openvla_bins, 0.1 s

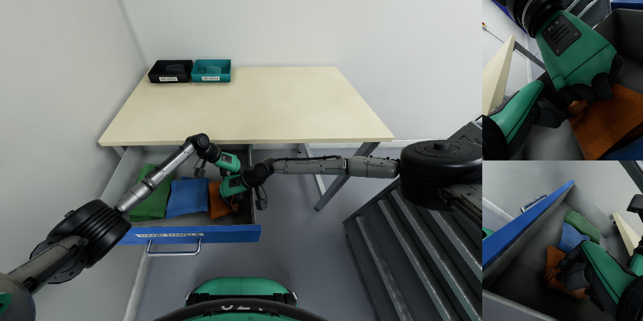R -40 154 636, -4 63 77, -100 -3 -3, 2, tips 14 35 124, 21 52 126, 3 53 128, -13 48 122, -27 49 109. L -40 76 701, -2 62 78, -100 -2 -1, 2, tips 18 -37 125, 22 -54 127, 6 -53 127, -12 -47 122, -28 -49 109. Base. Head 0 44. Camera 1296, 0 -63 -78

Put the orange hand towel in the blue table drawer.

128 128 128 128 128 128 0 127 126 130 128 130 130 128 130 129 128 130 129 127 130 128 128 129 128 128 129 127 0 128 131 130 128 126 129 128 126 129 128 126 128 128 127 128 128 128 128 128 128
